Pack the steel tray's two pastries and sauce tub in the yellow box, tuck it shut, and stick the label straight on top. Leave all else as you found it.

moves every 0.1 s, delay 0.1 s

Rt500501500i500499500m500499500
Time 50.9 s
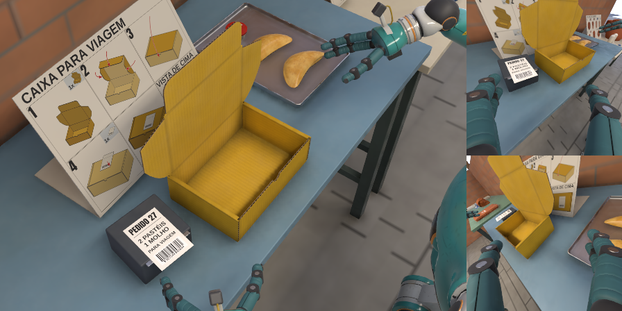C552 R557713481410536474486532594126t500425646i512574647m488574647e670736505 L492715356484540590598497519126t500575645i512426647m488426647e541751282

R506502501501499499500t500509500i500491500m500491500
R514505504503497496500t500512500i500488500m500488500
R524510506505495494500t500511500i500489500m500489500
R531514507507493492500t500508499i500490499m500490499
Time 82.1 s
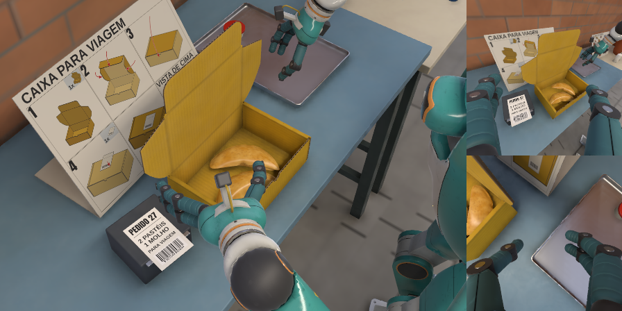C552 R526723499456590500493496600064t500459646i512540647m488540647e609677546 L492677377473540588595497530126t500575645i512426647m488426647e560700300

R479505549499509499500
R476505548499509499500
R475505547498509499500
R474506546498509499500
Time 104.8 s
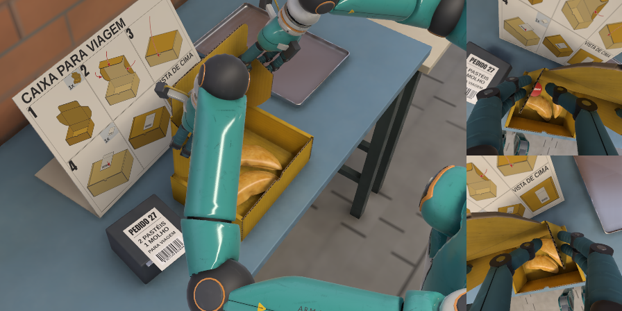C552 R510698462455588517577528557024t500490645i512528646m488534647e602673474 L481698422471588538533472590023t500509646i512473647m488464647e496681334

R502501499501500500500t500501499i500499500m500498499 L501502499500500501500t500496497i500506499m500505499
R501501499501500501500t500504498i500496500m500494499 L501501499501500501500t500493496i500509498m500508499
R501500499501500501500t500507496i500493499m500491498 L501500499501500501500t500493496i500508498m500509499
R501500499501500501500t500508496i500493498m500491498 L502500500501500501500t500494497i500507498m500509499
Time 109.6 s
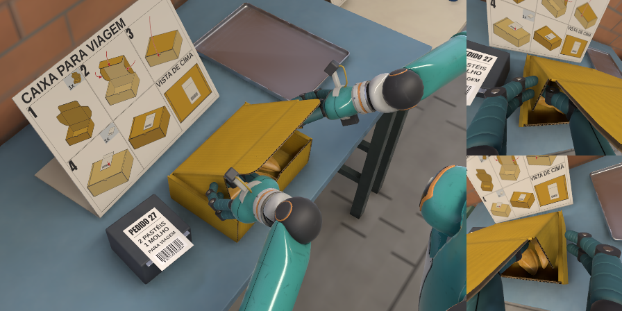C552 R530718449420555525547531583075t500458645i512548647m488552647e637693478 L498719406454555569566469569000t500498643i512483646m488478645e502704296

Ri500504499m500503499
Ri500497500m500497500
Ri500496500m500494500
R503499500500500499500m500494500
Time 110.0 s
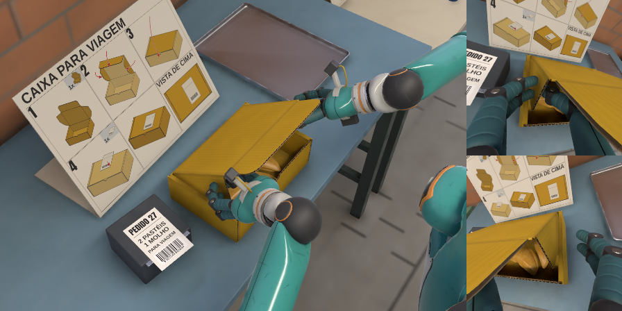C552 R530718449420555525547531583094t500446645i512555647m488559647e637693478 L498719406454555569566469569000t500498643i512483646m488478645e502704296

R509498499500501498500m500495500 L498502500
R515495497499501498500
R520491494498501497500
R521490497498502496500
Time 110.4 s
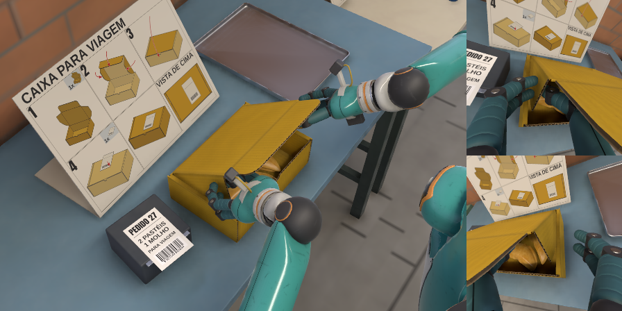C552 R535717448422557525549530582090t500446645i512553647m488553647e639691480 L498719406454555569566469569000t500498643i512483646m488478645e502704297

R520492502498502496500
R520494511498501495500
R521495519497501495500
R519494522497502494500
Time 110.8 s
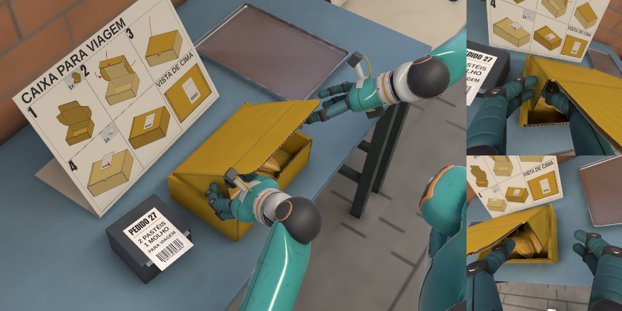C552 R544713451427563525553530580090t500446645i512553647m488553647e647683482 L498719406454555569566469569000t500498643i512483646m488478645e502704297

R515493522496502493500
R509491521495502492500
R504488520495503490500
R498486519494504487500e488477505
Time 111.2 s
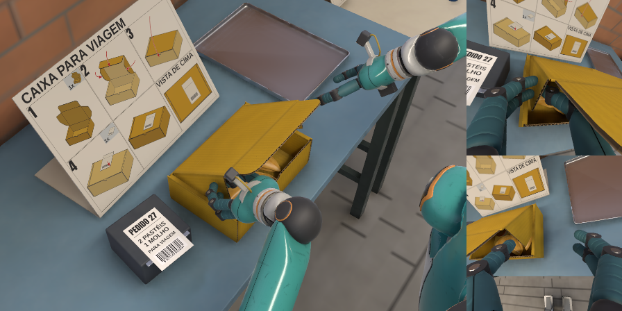C552 R550710460435572523559528576090t500446645i512553647m488553647e653672484 L498719406454555569566469569000t500498643i512483646m488477645e502704297

R494486518492505486500
R489488515492505485500
R485492510492504485500
R479496506492504485500
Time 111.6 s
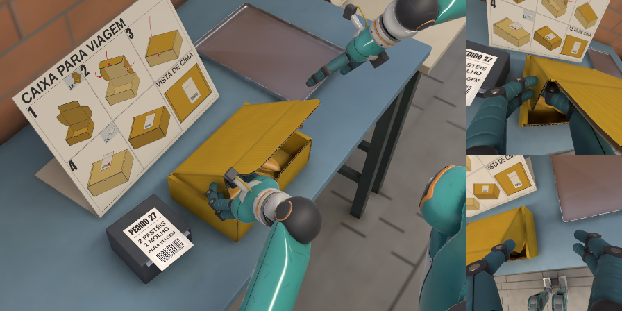C552 R547705468456588517570522568090t500446645i512553647m488553647e641667485 L498719406454555569566469569000t500498643i512483646m488477645e502704297

R474498503492505485500
R472499500492505485500
R473500497492504485500
R474505494493504486500
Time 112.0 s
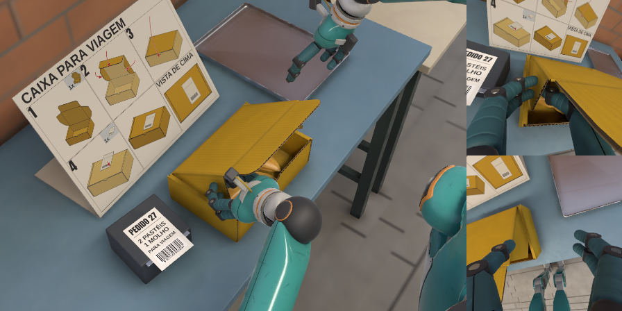C552 R537704468476597509578514561090t500446645i512553647m488553647e618666482 L498719406454556569566469569000t500498643i512483646m488477645e502704297

R475510490493505486500
R477514487494504487500 Lm500503500
R478515486495503490500
R480514484497502493500
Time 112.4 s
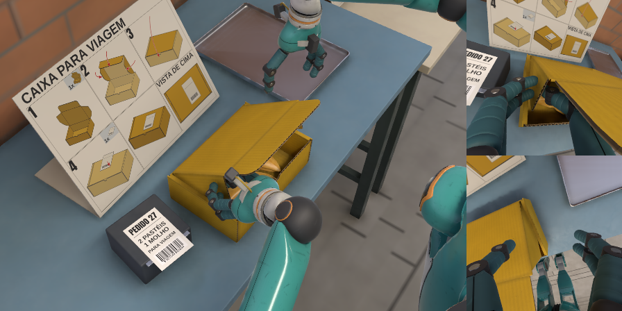C552 R526709463498600499584502555090t500446645i512553647m488553647e600667474 L498719406454556569566469569000t500498643i512483646m488477646e502704297

R482512482498502496500
R485511482499501498500
R487510483499501499500
R490507487
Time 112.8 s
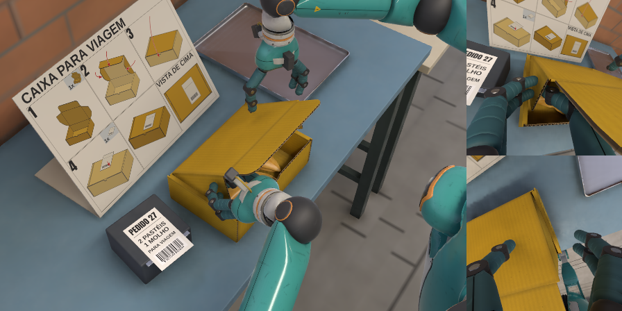C552 R520714456502600497585499553090t500446645i512553647m488553647e591668467 L498719406454556569566469569000t500498643i512483646m488477646e502704297

R494503493500500500500
R498501498
hold
hold
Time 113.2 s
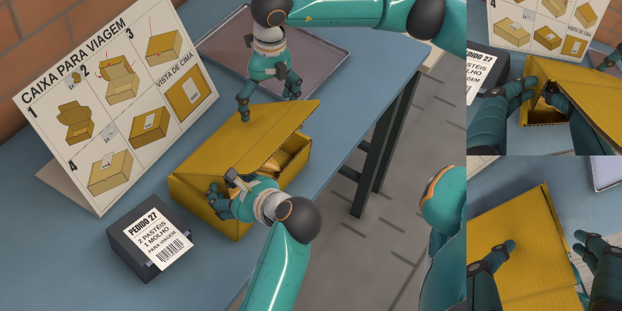C552 R518715453503600497585499553090t500446645i512553647m488553647e589669466 L498719406454556569566469569000t500498643i512483646m488477646e502704297

hold
R500502500498501498500 Lt500494497i500503500m500502500
R500503500497501496500 L499502499t500499499i500501500m500501500
R499503500496501496500 L503500496t500501500i500499500m500499500
R499503500496501496500 L507498493499501499500t500502500i500498500m500497500
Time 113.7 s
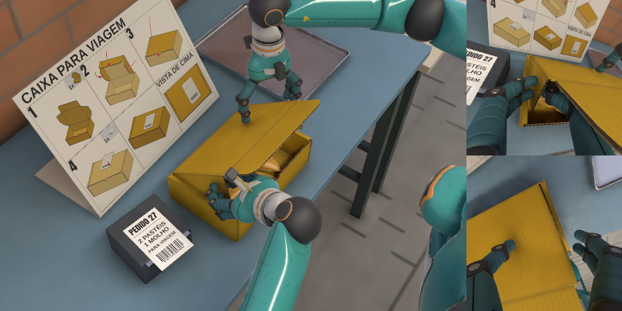C552 R518716453506600494585498552090t500446645i512553647m488553647e588669465 L498719406454556569566469569002t500499643i512483646m488477646e502704296

R500502500 L511494489498502498500t500503500i500496500m500496500
L512491485498503497500t500507500i500494500m500494500
L504491482498504496500t500528501i500486500m500486500
L493493480497505495500t500538501i500479501m500479501
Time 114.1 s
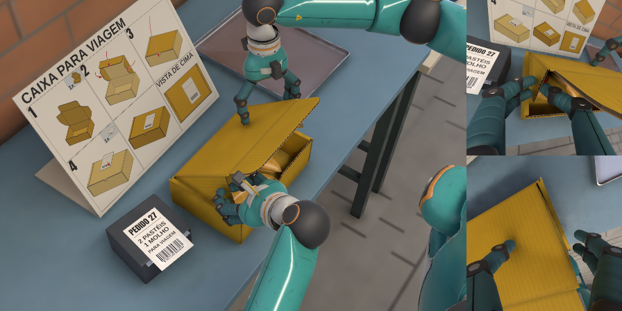C552 R518716453509599491586497551091t500446645i512553647m488553647e587669464 L503716400458559569567469567012t500505643i512478646m488472646e501700291

L487494477496506494500t500536501i500474500m500474500
L485493475496507493500t500530500i500472500m500472500
L485492476495508492500t500519501i500481500m500482500
L486492480495509491500t500511500i500492499m500492499
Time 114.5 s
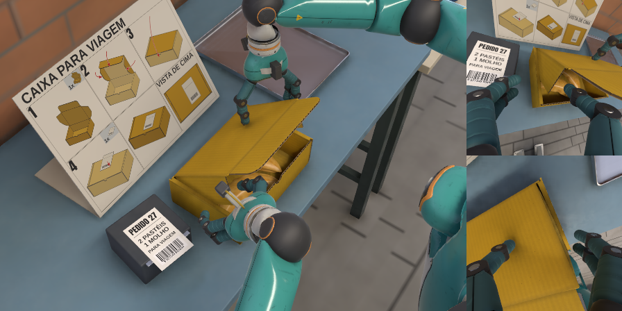C552 R518716453509599491586497551091t500446645i512553647m488553647e587669464 L498713390470566569570466563084t500547645i512448647m488442647e500686276

L487489488495510491500i500501500m500501500
L488486496494511490500i500503500m500505500
L486482501493512488500m500506500
L485480503492512487500m500507500
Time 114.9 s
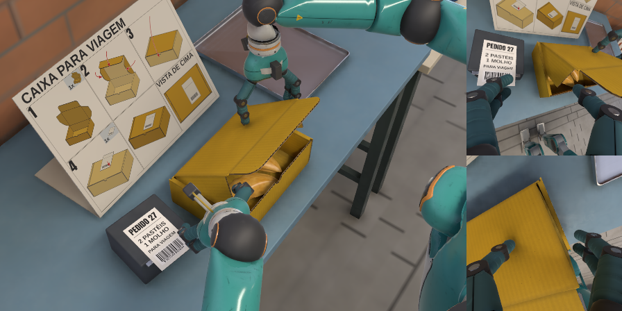C552 R518716453509599491586497551091t500445645i512553647m488553647e587669464 L491708386494576564574460554092t500554645i512446647m488442647e498674274

Rt500501501 L486481503492513487500i500501500
R501501500 L490484504492514487500
L495489506492514487500
R501502499500500499500t500501500 L501494508492513488500
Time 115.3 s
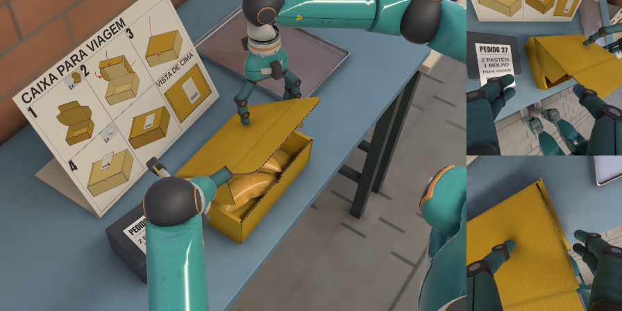C552 R518716453508599491586497551091t500445646i512553647m488553647e587669464 L487701387518582555576453545090t500554645i512446647m488446647e493672287

L505498513492513488500
R501503499 L508499519493513488500
L511499521493512488500
R501503499 L512500520493511489500
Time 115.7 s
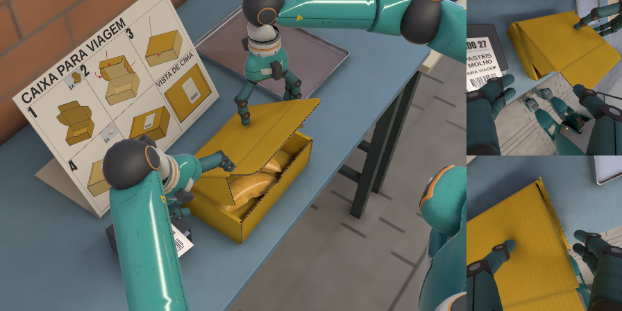C552 R518717453509599491586497551091t500446646i512553647m488553647e587669464 L490700393543581539574444536090t500554645i512447647m488447647e490673305

R502503499t500502500 L512503516494510491500
R502504499 L512506512495508493500
L513509508496506494500
R501503499 L514511507496505495500
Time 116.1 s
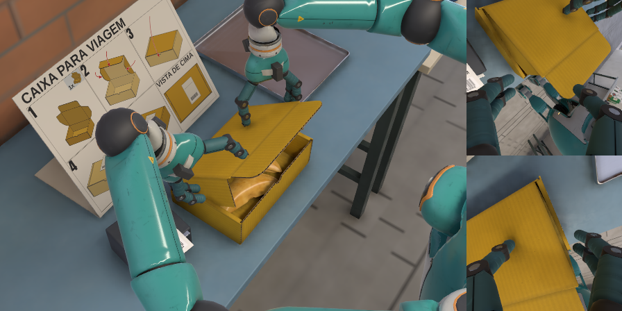C552 R518717452509599491586497551091t500445645i512553647m488553647e587669464 L495701399557578525571437532090t500554645i512447647m488447647e491674318

L512510506497504496500
L509508506498503497500
L508507506499502498500
L507506505499502499500
